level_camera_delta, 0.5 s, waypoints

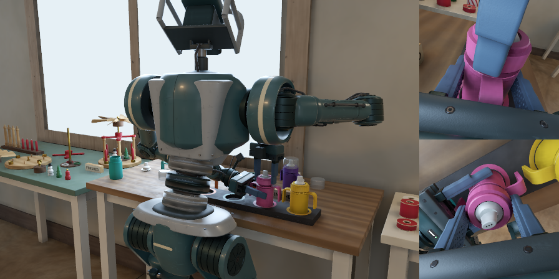R 189 371 1188, -1 100 0, 71 0 -71, 57. L 195 420 1184, 84 20 -51, -52 1 -85, 56. Base. Camera 483, 0 19 98, 100 0 0

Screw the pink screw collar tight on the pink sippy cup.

R500500501500562500497 L500500500500500500490 B500500500
